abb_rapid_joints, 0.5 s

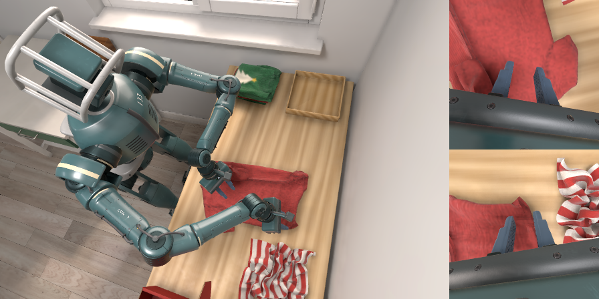R joints 90 24 -111 72 -109 50 47, 654 -134 68, 50 5 -87, 20 -98 6, 29. L joints 73 9 -88 105 -132 84 69, 426 -83 90, 42 -19 -89, -44 -90 -2, 34. Torso joints 358. Base. Camera 627 -311 1045, -25 37 -89, 94 29 -14
T_ROB_R: MoveAbsJ [90.3,23.7,-111.0,71.7,-108.5,49.7,47.5], vmax, fine, tool0;
T_ROB_R: g_MoveTo 29.1;
T_ROB_L: MoveAbsJ [73.0,8.9,-88.3,104.7,-132.5,84.1,69.3], vmax, fine, tool0;
T_ROB_L: g_MoveTo 33.5;
Set_torso [358.0];
Set_base [0.0,0.0,0.0];

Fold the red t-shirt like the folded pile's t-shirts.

T_ROB_R: MoveAbsJ [87.8,20.6,-110.5,66.6,-110.0,50.0,55.2], vmax, fine, tool0;
T_ROB_L: MoveAbsJ [69.5,-7.6,-91.8,87.5,-135.8,79.8,67.6], vmax, fine, tool0;
Set_base [-0.1,0.0,0.0];
